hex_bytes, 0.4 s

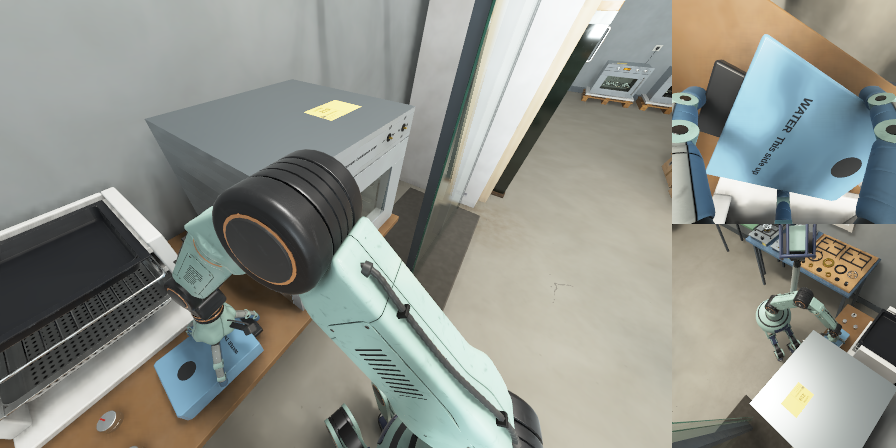R -288 640 218, -8 99 -8, -66 -11 -74, 142, tips 0 -93 140, 80 45 140, -82 46 139. Base. Head -32 44. Camera 672, 0 70 72, 100 0 0

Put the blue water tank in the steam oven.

98872145E8047DB9B9000800800800800800800800800800800800800800800
